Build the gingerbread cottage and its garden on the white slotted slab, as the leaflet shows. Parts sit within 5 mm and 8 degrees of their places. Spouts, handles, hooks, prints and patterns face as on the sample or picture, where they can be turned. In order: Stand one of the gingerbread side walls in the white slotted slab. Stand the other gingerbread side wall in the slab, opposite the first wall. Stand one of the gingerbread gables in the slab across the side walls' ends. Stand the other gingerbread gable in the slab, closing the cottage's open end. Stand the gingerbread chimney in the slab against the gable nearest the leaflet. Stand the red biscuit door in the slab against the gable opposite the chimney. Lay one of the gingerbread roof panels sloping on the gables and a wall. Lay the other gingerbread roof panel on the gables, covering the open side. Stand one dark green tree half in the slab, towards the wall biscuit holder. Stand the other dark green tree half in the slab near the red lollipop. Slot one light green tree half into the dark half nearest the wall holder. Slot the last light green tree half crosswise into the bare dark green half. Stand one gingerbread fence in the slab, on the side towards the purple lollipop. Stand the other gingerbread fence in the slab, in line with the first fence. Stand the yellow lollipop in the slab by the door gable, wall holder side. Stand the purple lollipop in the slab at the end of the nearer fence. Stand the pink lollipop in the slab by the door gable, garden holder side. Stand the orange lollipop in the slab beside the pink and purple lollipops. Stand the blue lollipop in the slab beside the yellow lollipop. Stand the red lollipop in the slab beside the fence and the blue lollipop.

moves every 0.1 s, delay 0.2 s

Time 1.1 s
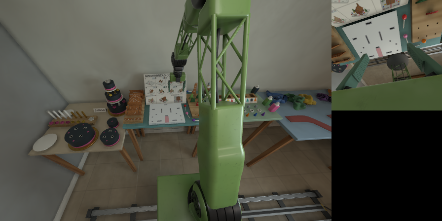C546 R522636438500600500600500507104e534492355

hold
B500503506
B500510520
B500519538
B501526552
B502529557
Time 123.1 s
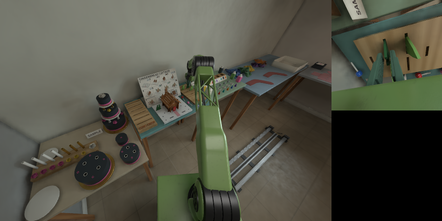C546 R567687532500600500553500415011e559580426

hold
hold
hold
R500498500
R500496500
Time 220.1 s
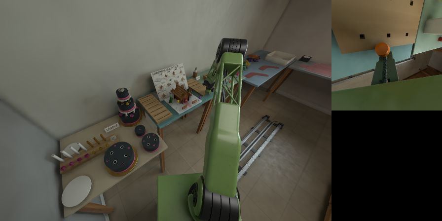C546 R624694504531588535553453571005e585551408

R481484491491488500500
R477490490490486503500
R476494490490485505500
R477497491491485506500
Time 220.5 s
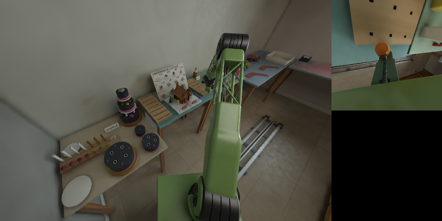C546 R618687501526592529541462583005e582545405

R478498491492485507500
R479500491493485508500
R479500491493485509500
R480500492493486510500
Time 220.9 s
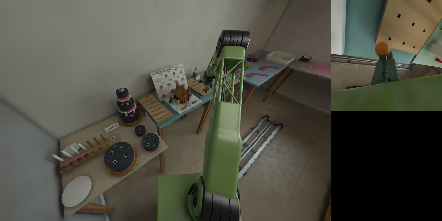C546 R608686497512597521525476594005e581543404

R481501493493486511500
R482501493493486511500
R482500493494486511500
R482499493494486511500
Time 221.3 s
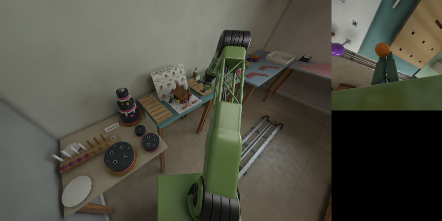C546 R601686494497599513509487599005e583544404

R483498493494487511500
R484498493494487512500
R485498493494487512500
R486498493494487512500
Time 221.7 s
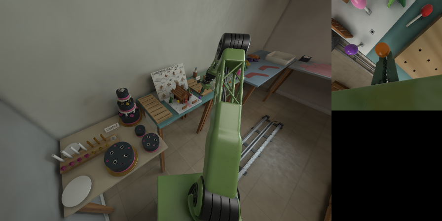C546 R592685491477597500488497599005e585548406

R486497493494487512500
R487498492494487512500
R487499492494488512500
R487499492494488512500
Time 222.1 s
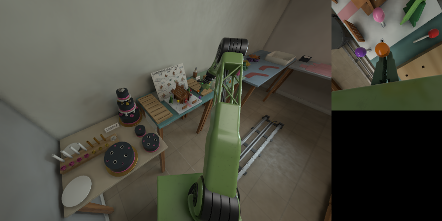C546 R586684488462591486468501595004e587555410

R488499492495488513500
R489501493495488512500
R490502493495489511500
R491506494495491509500
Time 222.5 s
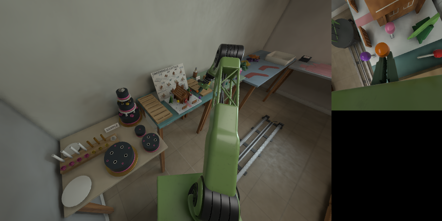C546 R581684484450582471451501587004e588564414

R494510496497494506500
R497512498
R499512500
R500508500500500500500
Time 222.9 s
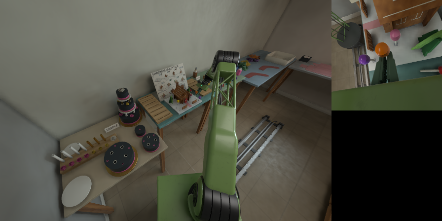C546 R578686482446574461442500581004e588570417

hold
hold
hold
hold
